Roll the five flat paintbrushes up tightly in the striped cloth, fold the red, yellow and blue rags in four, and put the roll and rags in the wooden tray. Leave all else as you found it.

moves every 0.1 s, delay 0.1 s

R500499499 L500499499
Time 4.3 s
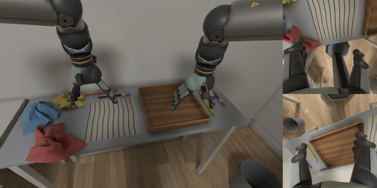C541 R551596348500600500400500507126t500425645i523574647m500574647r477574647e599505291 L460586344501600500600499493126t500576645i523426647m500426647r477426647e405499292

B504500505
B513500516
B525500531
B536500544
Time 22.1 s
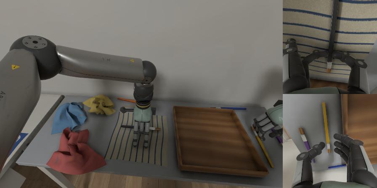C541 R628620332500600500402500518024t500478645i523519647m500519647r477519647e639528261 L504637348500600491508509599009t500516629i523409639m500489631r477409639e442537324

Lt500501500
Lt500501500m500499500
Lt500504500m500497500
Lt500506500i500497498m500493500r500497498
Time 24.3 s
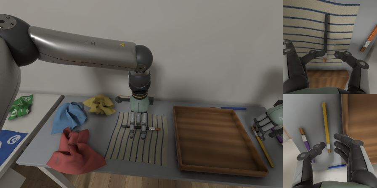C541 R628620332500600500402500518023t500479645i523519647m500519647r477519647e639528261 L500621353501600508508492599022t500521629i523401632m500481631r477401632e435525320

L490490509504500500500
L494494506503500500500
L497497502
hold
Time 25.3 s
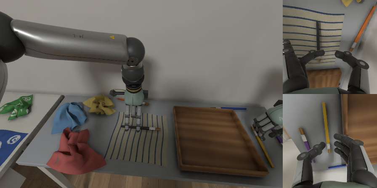C541 R628620332500600500402500518023t500479645i523519647m500519647r477519647e639528261 L496616358501599514508486599029t500524633i523401632m500477635r477401632e431523318

Lt500539506i500521511m500464505r500521511
Lt500528499
Lt500515497m500487498
Li500502501r500502501
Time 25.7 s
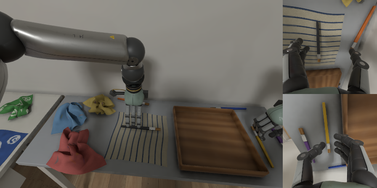C541 R628620332500600500402500518023t500479645i523519647m500519647r477519647e639528261 L496616358501599514508486599117t500568647i523424646m500433648r477424646e431523318

hold
R499500499 L498499500501500500500t500498499i500504500m500504499r500504500
R500502499 L496499502503501500500t500495500i500505500m500505500r500505500
R501505499500500501500e502508502 L494500505506502500500i500505500m500505500r500505500
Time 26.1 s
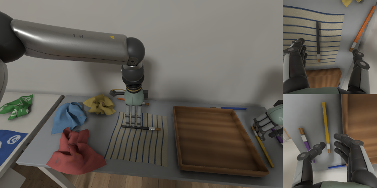C541 R628621332500600500402500518023t500479645i523519647m500519647r477519647e639528261 L496616358501599515508485599126t500574645i523427647m500428647r477427647e431523318

R502507499500500502500e504512500 L492500508509503500500t500496500i500505500m500505500r500505500
R503509499501500502500 L491501509510504500500t500497500i500505500m500505500r500505500
R503509499 L491501509510504501500t500497500i500505500m500504500r500505500
R502509499500500501500 L491501509510504501500t500497500i500504500m500504500r500504500
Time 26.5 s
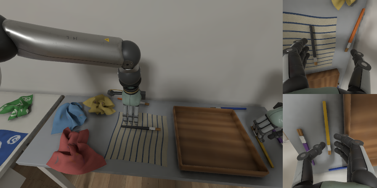C541 R629624332497600500402498518023t500479645i523519647m500519647r477519647e640532261 L493617362502597526512474596115t500568645i523435647m500435647r477435647e427522317

R502510498500500501500 L491500510511504500500i500504500m500504500r500504500
R501510499e502509501 L490501509510504500500t500497500i500504500m500504500r500504500
R500510499e502511502 L490501509510504500500t500497500i500504500m500504500r500504500
R500508499 L492500508509504500500t500496500i500504500m500504500r500504500
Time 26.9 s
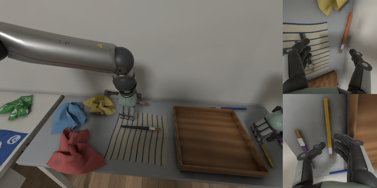C541 R630629332496600500402496517023t500479645i523519647m500519647r477519647e641535261 L489617367502592540518460590107t500565645i523440647m500440647r477440647e423522316

R500506499 L494500506508503500500t500496500i500504500m500504500r500504500
R499504499 L495500503505502500500t500496500i500505500m500504500r500504500e498499499
Lt500496499i500505500m500505500r500505500
Li500505500m500505500r500505500
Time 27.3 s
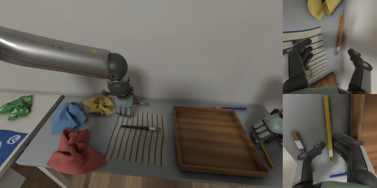C541 R631632332496600500402496517023t500479645i523519647m500519647r477519647e642537261 L487617370504587550522451584098t500560646i523445647m500445647r477444647e420523316

Lt500496500i500505500m500505500r500505500
Lt500496500i500505500m500505500r500505500
Lt500495500i500505500m500505500r500505500
Lt500495500i500505500m500505500r500505500
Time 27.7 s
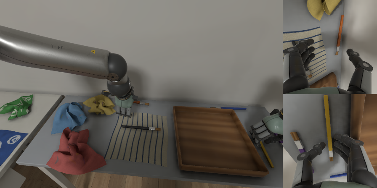C541 R630632332496600500402496517023t500479645i523519647m500519647r477519647e642537261 L487617370504587550522451584088t500557645i523451647m500451647r477450647e420522315

Lt500495500i500505500m500505500r500505500
R499499499 Lt500495500i500505500m500505500r500505500
R499501500 Lt500495500i500505500m500505500r500505500
R499502500 Lt500495500i500505500m500505500r500505500
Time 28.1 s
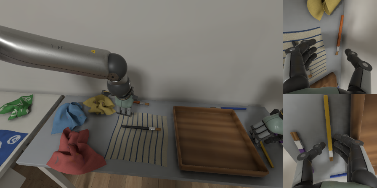C541 R630632332496600500402496517023t500479645i523519647m500519647r477519647e642537261 L487617370504587550522451584077t500551645i523456647m500456647r477456647e420522316

R499502499 Lt500495500i500505500m500505500r500505500
R499502499e501507501 Lt500495500i500505500m500505500r500505500
R499502499500501501500e502509500 Lt500496500i500505500m500505500r500505500
R499499499500500500500e499499502 Lt500495500i500505500m500505500r500505500
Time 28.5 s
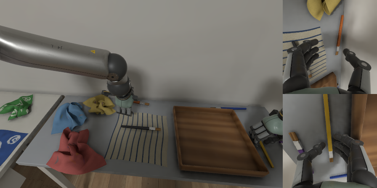C541 R630633332496600500402496517023t500479645i523519647m500519647r477519647e642538261 L487617370504587550522451584066t500546645i523462647m500462647r477462647e420522315

Lt500495500i500505500m500505500r500505500
R499499499500500500500 Lt500495500i500505500m500505500r500505500
Lt500495500i500505500m500505500r500505500
Lt500495500i500505500m500505500r500505500
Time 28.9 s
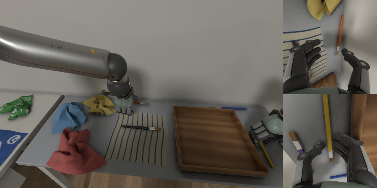C541 R630633332496600500402496518023t500479645i523519647m500519647r477519647e642538261 L487617370504587550522451584056t500541645i523468647m500468647r477467647e420522315

Lt500495500i500505500m500505500r500505500
Lt500495500i500505500m500505500r500505500
Rt500499501 Lt500495500i500505500m500505500r500505500
Lt500495500i500505500m500505500r500505500
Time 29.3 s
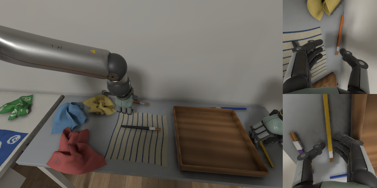C541 R630633332496600500402496518022t500479645i523519647m500519647r477519647e642538261 L487617370504587550522451584045t500536645i523473647m500473647r477473647e420522315

Rt500500501i500498500m500499500r500498500 Lt500495500i500505500m500505500r500505500
Rt500504500i500495500m500495500r500495500 Lt500495500i500505500m500505500r500505500
Rt500506500i500495500r500495500 Lt500494500i500505500m500505500r500505500
Ri500494500m500495500r500494500 Lt500494500i500505500m500505500r500505500
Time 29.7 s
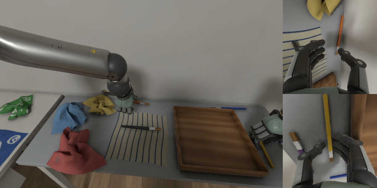C541 R630633332496600500402496518021t500480645i523518647m500518647r477518647e642538261 L487617370504587550522451584034t500531645i523479647m500479647r477479647e420522316

Rt500506500i500494500m500495500r500494500 Lt500494500i500505500m500505500r500505500
Rt500506500i500494500m500495500r500494500 Lt500494500i500505500m500505500r500505500
Rt500501500i500494500m500494500r500497500 Lt500494500i500505500m500505500r500505500
Ri500499499m500497499r500500499 Lt500494500i500505500m500505500r500505500
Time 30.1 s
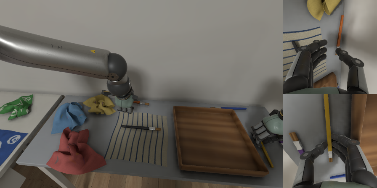C541 R630633332496600500402496518010t500485646i523512647m500512647r477512647e642538261 L487617370504587550522451584021t500524645i523485647m500485647r477485647e420522316

Rt500505498i500497499m500498499r500497499 Lt500494500i500505500m500506500r500505500
R499501499t500509496i500497498m500498498r500495498 Lt500494500i500506500m500506500r500506500
Rt500512495i500495498m500496498r500494498 Lt500494500i500506500m500506500r500506500
R499500499t500511496 Lt500494500i500505500r500505500
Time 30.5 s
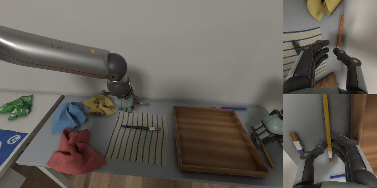C541 R630633332496600500402496518008t500485645i523511647m500511647r477511647e642538261 L487617370504587550522451584008t500518645i523491647m500491647r477491647e420522316

Lt500494500
Lt500494500
R499500499 Lt500494500
Lt500498499m500501499r500501499
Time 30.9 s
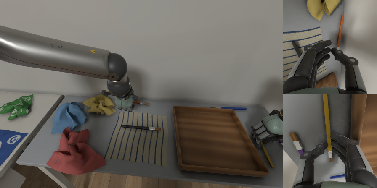C541 R630633332496600500402496518007t500486645i523510647m500511646r477511647e642538261 L487617370504587550522451584000t500511645i523496647m500495647r477495647e420522316

Lt500496498i500502499m500503499r500503499
Lr500502499
hold
hold
R499501499
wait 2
R499498499
R499495499
R499491499
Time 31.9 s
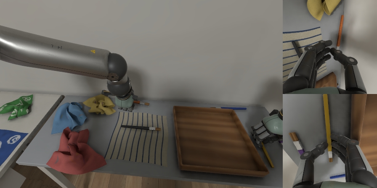C541 R630633332496600500402496518007t500486645i523511647m500511646r477511647e642538261 L487617370504587550522451584000t500509645i523497646m500494647r477498646e420522316

R499488499
R499488499t500504498i500497499
R499488499t500503499i500498499m500497499r500498499
R499490499t500496502i500501501m500501501r500502501
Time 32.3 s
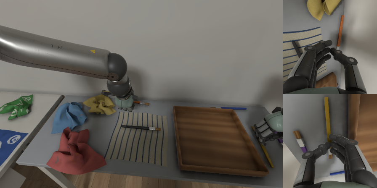C541 R630629332496600500402496518000t500494642i523506645m500508646r477506645e642537261 L487617370504587550522451584000t500509645i523497646m500494647r477498646e420522316

R499494499t500500502i500498501m500497501r500498501
Rt500500502
Rt500502501m500495500
Rt500502500i500499500m500498499r500499500 L499499500
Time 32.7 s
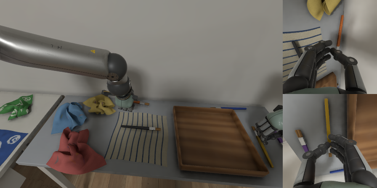C541 R630627332496600500402496518000t500492645i523504646m500508647r477505646e642537260 L487617370504587550522451584000t500509645i523497646m500494647r477498646e420522315

Rt500505498i500498499m500496498r500498499 L500500503
R500500499t500503499i500499500m500497499r500499500 L500502508501500500500
R500501499500500499500i500499500m500497499 L501504514502500500500
R500502498 L502504520503500499500
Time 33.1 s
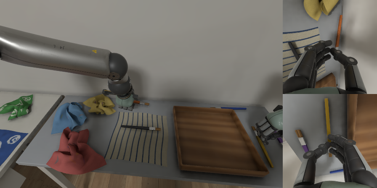C541 R631627332496600500402496518000t500493645i523503646m500508647r477503646e642537260 L487618373504586551522450584000t500509645i523497646m500494647r477498646e421523316

R500502498500501499500 L503505522503499499500
R501502498500501499500 L503505522503499499500
R501502499500500499500t500503499 L503505522503500499500
R501502499500500499500 L502505522503500499500
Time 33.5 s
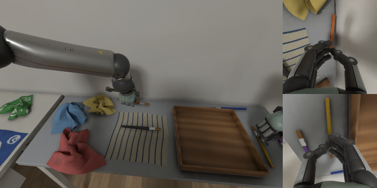C541 R631629332498600500402498519000t500493645i523503646m500508647r477503646e642537260 L489621382504584554521447582000t500509645i523497646m500494647r477498646e423526318

R501502499m500496499 L502506522503500499500
R501502498500501499500 L502508519503500500500
R501502498 L502513515e511510505
R500501499500500499500 L501517510e510511505
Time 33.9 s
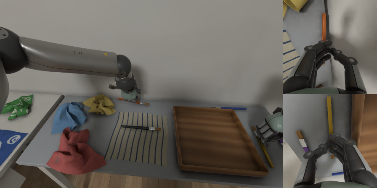C541 R632630331499600500402499519000t500494645i523503646m500508648r477503646e642537260 L490624392504582557521444580000t500509645i523497646m500494647r477498646e426531320

R500501499500500499500 L500514505e506510504
L499508501
L499502500
hold
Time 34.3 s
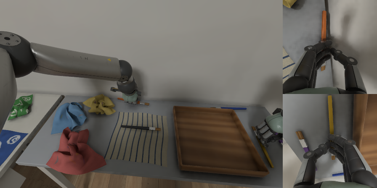C541 R632631331500600500402500519000t500494645i523503646m500508648r477503646e642538261 L490630394504582557521443580000t500509645i523497646m500494647r477498646e429534322

L499499499
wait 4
L499500499
L499501499
L499502499500500499500
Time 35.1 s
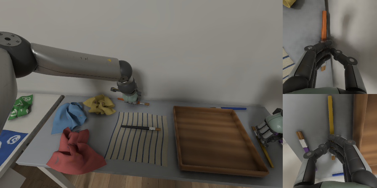C541 R632631331500600500402500519000t500494645i523503646m500508648r477503646e642538261 L490630394504582557521443580000t500509645i523497646m500494647r477498646e429534322

L499502499
L499503499
L499503499
L499503499
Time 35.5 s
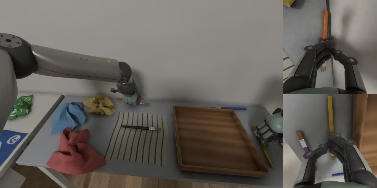C541 R632631331500600500402500519000t500494645i523503646m500508648r477503646e642538261 L490631394505582557520443580000t500509645i523497646m500495647r477498646e428535322

L499499499
hold
hold
hold
